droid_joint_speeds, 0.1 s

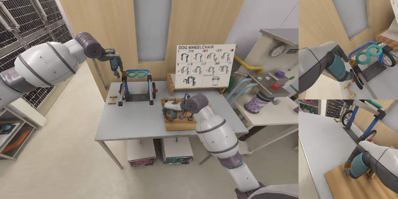R joints 17 28 -13 121 42 -81 -4, 540 -152 908, -5 8 -100, 81 58 1, 10, tips 22 37 153, 23 80 154, 9 54 91. L joints 80 49 -66 103 59 -66 46, 754 157 1132, 0 -17 -99, -98 18 -3, 28, tips 21 -24 153, 22 -92 155, 8 -54 92. Torso joints 556. Head -3 47. Camera 124 -4 1536, 68 -3 -73, -5 -100 0

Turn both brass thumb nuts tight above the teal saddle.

[0.00, 0.00, 0.00, -0.01, 0.01, 0.00, 0.00, 1.00, 0.000, 0.000, 0.000, 0.000, 0.000, 0.000, 0.000, 0.009, -0.019, -0.03, 0.06, 0.05, -0.04, 0.19, 0.02, -0.08, 0.76, 0.000, 0.000, 0.000, 0.000, 0.000, 0.000, 0.000, 0.000, 0.000, 0.000, 0.00, 0.00]
